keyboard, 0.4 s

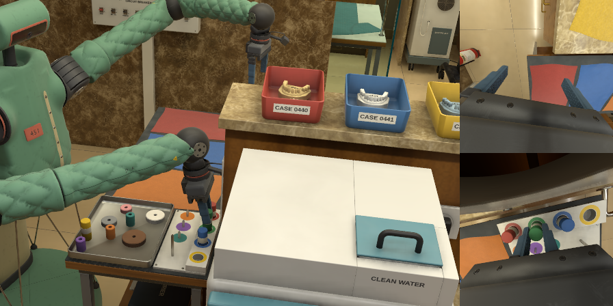R -20 929 1320, 21 98 -4, -16 0 -99, 24. L 131 815 2022, 0 100 0, -39 0 -92, 110. Base. Camera 998, 2 49 87, 100 -4 0

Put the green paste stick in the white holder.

R> f12 x3
